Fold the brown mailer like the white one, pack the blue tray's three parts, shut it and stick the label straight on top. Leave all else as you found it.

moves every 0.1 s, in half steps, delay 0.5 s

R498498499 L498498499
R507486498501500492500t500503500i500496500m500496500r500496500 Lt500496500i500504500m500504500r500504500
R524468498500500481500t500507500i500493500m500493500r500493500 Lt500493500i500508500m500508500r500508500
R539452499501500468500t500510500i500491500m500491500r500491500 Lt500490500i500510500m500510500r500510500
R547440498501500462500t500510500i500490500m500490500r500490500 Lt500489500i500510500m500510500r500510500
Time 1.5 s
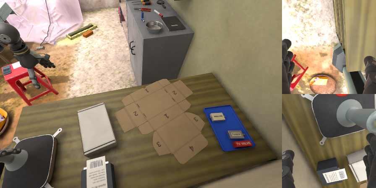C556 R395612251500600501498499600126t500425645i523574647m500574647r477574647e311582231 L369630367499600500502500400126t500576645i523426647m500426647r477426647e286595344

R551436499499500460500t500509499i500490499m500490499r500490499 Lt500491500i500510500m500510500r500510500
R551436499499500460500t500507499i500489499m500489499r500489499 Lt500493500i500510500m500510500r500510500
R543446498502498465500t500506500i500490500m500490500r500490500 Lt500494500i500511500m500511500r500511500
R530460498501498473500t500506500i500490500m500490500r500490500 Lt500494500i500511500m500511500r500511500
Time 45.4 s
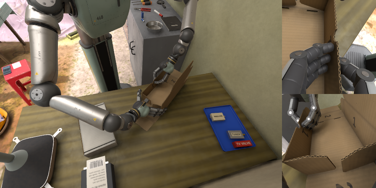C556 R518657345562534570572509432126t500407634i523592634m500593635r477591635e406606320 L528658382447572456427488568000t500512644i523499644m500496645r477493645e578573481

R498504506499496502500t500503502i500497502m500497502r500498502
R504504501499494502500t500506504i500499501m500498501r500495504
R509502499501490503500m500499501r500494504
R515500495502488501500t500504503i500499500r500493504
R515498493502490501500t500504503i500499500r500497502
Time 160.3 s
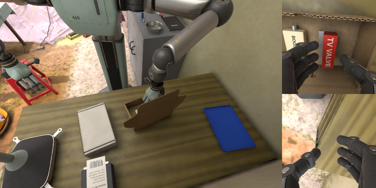C556 R365634351512599493571487431030t500476645i523523646m500523646r477523646e299546398 L519650336503600494590500543037t500528645i523473647m500473646r477473647e572554380

hold
hold
hold
hold
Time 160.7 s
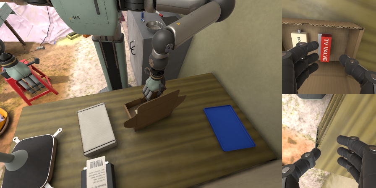C556 R365634351512599493571487431030t500476645i523523646m500523646r477523646e299546398 L519640342503600494590500543037t500528645i523473647m500473646r477473647e575552385

hold
L499498504
hold
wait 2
B500500505
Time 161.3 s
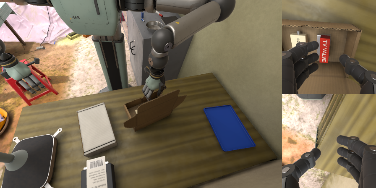C556 R365634351512599493571487431030t500476645i523523646m500523646r477523646e299546398 L519640342503600494590500543037t500528645i523473647m500473646r477473647e575551385

B500500519
B500500536
B500500551
B500500560
B500500565
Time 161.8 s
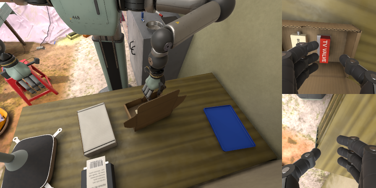C556 R365634351512599493571487431030t500476645i523523646m500523646r477523646e299546398 L519640343503600494590500543037t500528645i523473647m500473646r477473647e575551385

B500500562
B500500553
B500500541
B500500524
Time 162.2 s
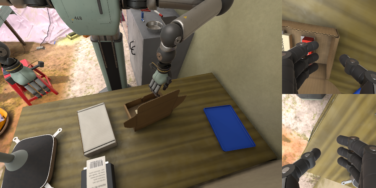C556 R376634343512599494579487440030t500476645i523523646m500523646r477523646e304546384 L530640353504600494585499553037t500528645i523473647m500473646r477473647e580551399

hold
hold
hold
hold
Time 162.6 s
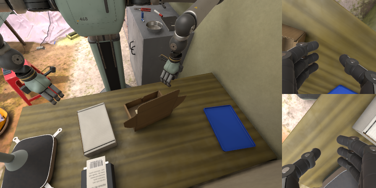C556 R396634333513599497588487455030t500476645i523523646m500523646r477523646e317546360 L545640371505600495574500567037t500528645i523473647m500473646r477473647e586551426

hold
R534488489507506487500 L515488488491480514500t500499500i500501500m500501500r500501500
R570476476515514476500 L533478473484458528500
R594468467524520468500 L545472463480444540500
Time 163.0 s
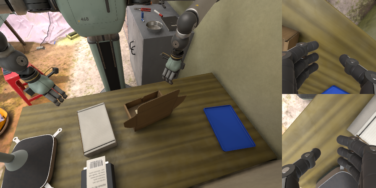C556 R398634332513599497589487457030t500476645i523523646m500523646r477523646e321546355 L547640373505600495572500569037t500528645i523473647m500473646r477473647e586551432

R608462459528522463500 L551470457479438548500
R613460455528522461500 L551470450483436555500
R611460454530520462500e543506462 L546474446486438559500
R612458453534520463500 L542482441493440561500
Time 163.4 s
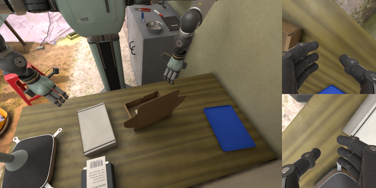C556 R403632330519598500587483454030t500476645i523523646m500523646r477523646e321546355 L549638371499600491564507576037t500528645i523473647m500474646r477473647e587552435

R612458453536520464500 L535488436498442565500
R612462453536518464500 L521490433501446568500
R612464453538516465500 L511490434505450570500
R612466453540514465500 L493486442508458568500
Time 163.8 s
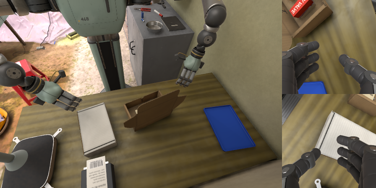C556 R427624322545588515572474436030t500476645i523523646m500523646r477523646e328547348 L559632360472592471516534593036t500528645i523474647m500474646r477474647e586556453

R611468454542512466500 L479484452510466563500
R614476460541512468500e590564468 L476488471507478545500
R609488468538510471500e592562475 L483492488504488525500
R590496481531506477500e584558485 L490494499
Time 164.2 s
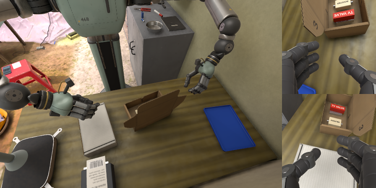C556 R453615312568567529556477421030t500476645i523523646m500523646r477523646e340551339 L566629346447571453460528587036t500528645i523474647m500474646r477474647e586557453

R563500490523504483500 L493496502
R531500496
R506500500503502497500
hold
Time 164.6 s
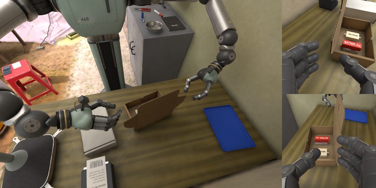C556 R478609302583539539546492411030t500476645i523523646m500523646r477523646e357563331 L563627336434550444436502577036t500528645i523474647m500474646r477474647e587559448

hold
hold
hold
hold
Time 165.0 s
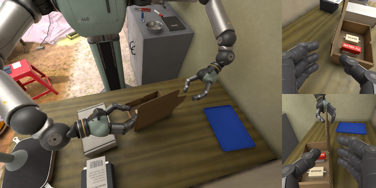C556 R490608300587525542543500410030t500476645i523523646m500523646r477523646e371573328 L562626336433549444435500576036t500528645i523474647m500474646r477474647e587559449

hold
R496500501
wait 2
R499498504
R504498506t500503500i500497500m500497500r500497500
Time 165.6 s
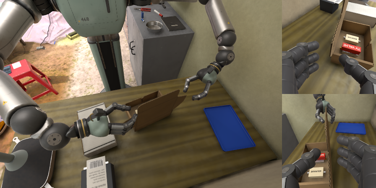C556 R490608300588524542543500410030t500476645i523523646m500523646r477523646e370573329 L562626336433549444435500576036t500528645i523474647m500474646r477474647e587559449

R517496512t500505500i500496500m500496500r500496500
R529496519i500496500m500496500r500496500
R537498521t500505500i500496500m500496500r500496500
R534498518t500505500i500496500m500496500r500496500
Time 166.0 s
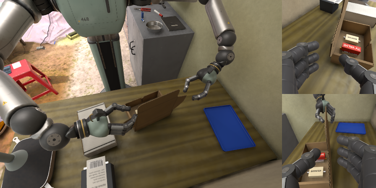C556 R490609300588524542543500410030t500476645i523523646m500523646r477523646e370573329 L562626336433549444435500576036t500528645i523474647m500474646r477474647e587559449

R528496516t500505500i500496500m500496500r500496500
R515496512498498499500t500505500i500496500m500496500r500496500
R504498508495498496500t500505500i500496500m500496500r500496500
R497500509481500489500t500505500i500496500m500496500r500496500
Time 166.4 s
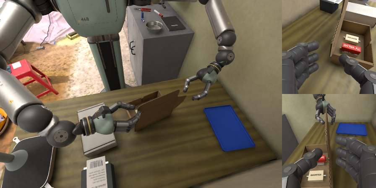C556 R495609303587524542543500410022t500480645i523519646m500519646r477519646e373574328 L562626336433549444435500576036t500528645i523474647m500474646r477474647e587559448

R490502518460500482500t500505500i500496500m500496500r500496500
R485504524438500472500t500505500i500496500m500496500r500496500e450506510
R483506530422500462500t500505500i500495500m500496500r500496500e442512515
R483510530415500457500t500499500i500499500m500496500r500495500e450518516
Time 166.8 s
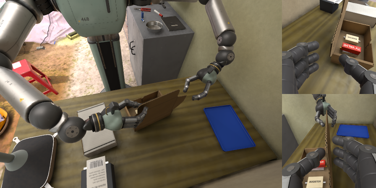C556 R501608305587524542544499410012t500485645i523514646m500515646r477514646e376575328 L562626336433549444435500576036t500528645i523474647m500474646r477474647e587559448

R486516529413500457500m500495500r500495500e461520516
R487522525411500458500t500503499i500494498m500501500r500501500
R488526521411500458500t500512495i500488496m500497498r500498498
R490528518413500459500t500521490i500483493m500493496r500494496
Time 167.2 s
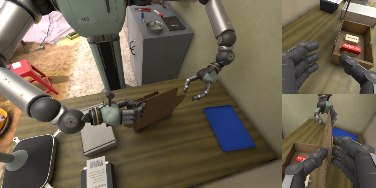C556 R499609309591523534540461417003t500489645i523513647m500510646r477510646e369576329 L562626336433549444435500576036t500528645i523474647m500474646r477474647e587559448

R491526514411500458500t500527486i500479492m500489495r500490495
R492526510409500457500e520530505
R495526509409500457500t500523487
R498526506413500459500t500522488m500489495r500497499
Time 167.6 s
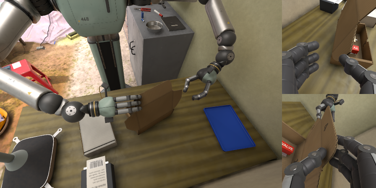C556 R497612314597510523519410461003t500487646i523517649m500508647r477506646e359580333 L562626336433549443435500576036t500528645i523474647m500474646r477474647e587559448

R497522501422500464500
R498516499438500472500
R498510499464500483500
R497504503484500492500
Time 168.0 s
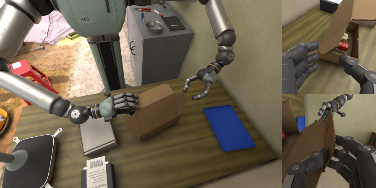C556 R495618317597493522488404525000t500491645i523515648m500507646r477500642e360587336 L562626336433549444435500576036t500528645i523474647m500474646r477474647e587559448

R497500503
hold
hold
R498498499498500499500
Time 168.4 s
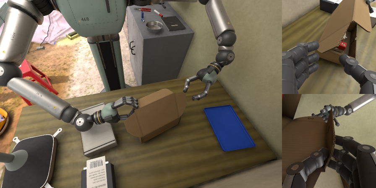C556 R495622317594482528467434567000t500491645i523515648m500507646r477500643e367594336 L562626336433549444435500576036t500528645i523474647m500474646r477474647e587559448

hold
L498498499
hold
hold
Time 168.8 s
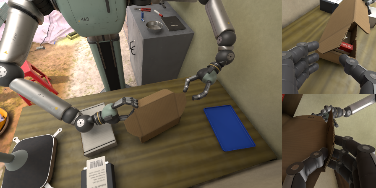C556 R495623317594481529466437570000t500491645i523514648m500507646r477500643e368595336 L562626336433549444435500576036t500528645i523474647m500474646r477474647e587559448

hold
R497492503522500510500t500511495i500491497m500494498r500498499
R497484503545500522500t500500501i500499500m500499500r500499500e476480496
R497480503561500530500t500499500i500501500m500501500r500501500e468470495
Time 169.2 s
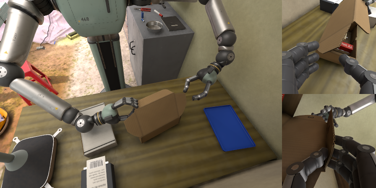C556 R495622317594481529466437570000t500491645i523514648m500507645r477500643e369595336 L562626336433549444435500576036t500528645i523474647m500474646r477474647e587559448

R497480503569500533500e469472498
R495478502573500534500t500500499i500500499m500501500r500502500e471474498
R494480500570500535500t500500499m500501500r500502500e475474498
R493480495568500535500t500495499i500503499m500505500r500506501e480474495
R489480490565500531500t500491499i500506498m500510500r500513502e485474495
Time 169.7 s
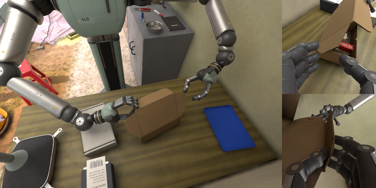C556 R495621317595484526472424558000t500490646i523515648m500507646r477500643e365593336 L562626336433549444435500576036t500528645i523474647m500474646r477474647e587559448

R474480482565500531500t500489500i500507499m500513500r500516503e482474498
R460480475567500532500t500488500i500508499m500513500r500517502e479470499 L496496501
R453484471572504532500t500491500r500513501e482470498
R459486466575508533500t500494500i500503500
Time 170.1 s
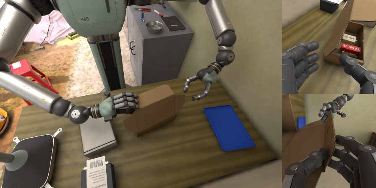C556 R495617317598497521495401510003t500488645i523518648m500509646r477502643e359587336 L562626336433549444435500576036t500528645i523474647m500474646r477474647e587559448

R476486466575512533500i500500499r500504501
R494486470573514534500i500499500r500502501
R501486473573516534500i500499500 L499498502
R501486473571518533500
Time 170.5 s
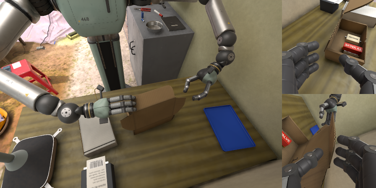C556 R490614313597511523519410461025t500479645i523525647m500522646r477517646e354581335 L562626336433549444435500576036t500528645i523474647m500474646r477474647e587559448

R499490478556516526500e524484487
R498492487540510518500
R498496493522504510500
R498496499506502502500
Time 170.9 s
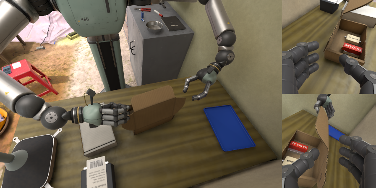C556 R485611306594522524532452419036t500473645i523527646m500526646r477525647e353577335 L562626336433549444435500576036t500528645i523474647m500474646r477474647e587559448

hold
hold
L494504523490508480500t500502500i500499500m500498500r500498500
L489510545481518457500t500505500i500495500m500495500r500495500
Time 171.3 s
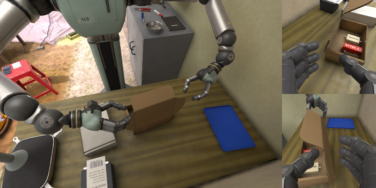C556 R485610300591531526528499404036t500473645i523526647m500526646r477526647e358574332 L562626336433549443435500576036t500528645i523474647m500474646r477474647e587559448

L475514553478528441500t500509500i500492500m500491500r500492500
L462518548477536433500i500493500r500493500
L444518531478542431500
R498500499 L430518511482546432500
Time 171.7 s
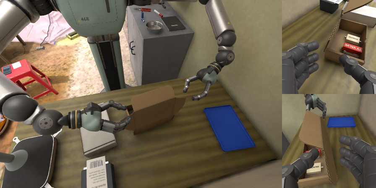C556 R485609300592531526527500404036t500473645i523526647m500526646r477526647e358574332 L562626336433549444435500576036t500528645i523474647m500474646r477474647e587559448

L423520503485548433500
L420520497489550435500i500499500
Re503498499 L420522493493554436500e507484403
L422522487497556437500
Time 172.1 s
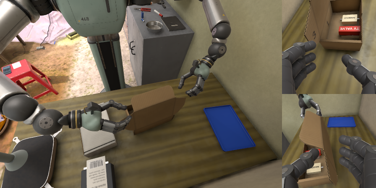C556 R485609301592531526527500404036t500473645i523526647m500526646r477526647e358574332 L558630346446565446458535584049t500534645i523467647m500467646r477467647e586558457

L429524479500558439500
L429530473506560441500
L434534466509560444500e447472318
L441534464512558449500e426472325
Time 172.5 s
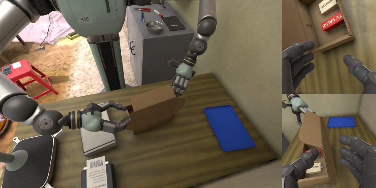C556 R485610300592531526527500404036t500473645i523526647m500526646r477526647e358574332 L542635347465582454512553584053t500536645i523466647m500465646r477466647e587557451

L455528471511546462500
L471520481509530474500
L486508493505516487500
hold
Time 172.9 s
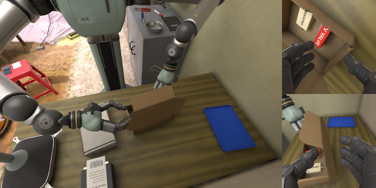C556 R485609300592531526527500404036t500473645i523526647m500526646r477526647e358574332 L527642343488593465567534566054t500536645i523465647m500465646r477466647e584553420

hold
hold
hold
hold
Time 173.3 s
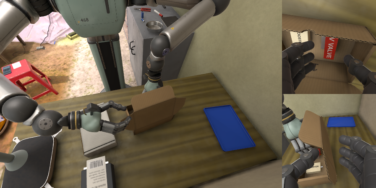C556 R485610300592531526527500404036t500473645i523526647m500526646r477526647e357574332 L518648336506596474592505539054t500536645i523465647m500465646r477466647e570549391

L501512498502500501500
L501528496506500502500
L502536494508500503500
L502538494506500502500
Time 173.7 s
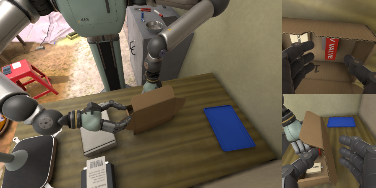C556 R485609300592531526527500404036t500473645i523526647m500526646r477526647e357574332 L517649336507596474593504537054t500536645i523465647m500465646r477466647e569548389

L501534496506500502500
L501530498
L501524498504500501500
L501522498
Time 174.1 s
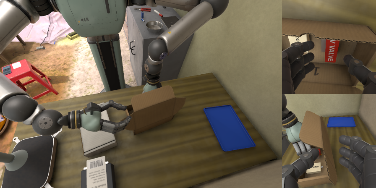C556 R485609300592531526527500404036t500473645i523526647m500526646r477526647e357574332 L517652335506597476593503537054t500536645i523465647m500465646r477466647e569550389

L501516498501500503500
L500510500
L499504502
hold
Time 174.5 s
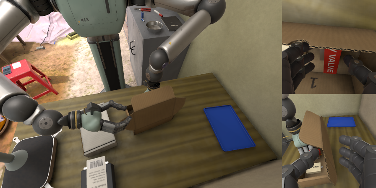C556 R485610300592531526527500404036t500473645i523526647m500526646r477526647e357574332 L518660334505598481593503537054t500536645i523465647m500465646r477466647e568555387

hold
hold
Lt500496500i500503500m500503500r500503500
Lt500495500i500505500m500507500r500505500
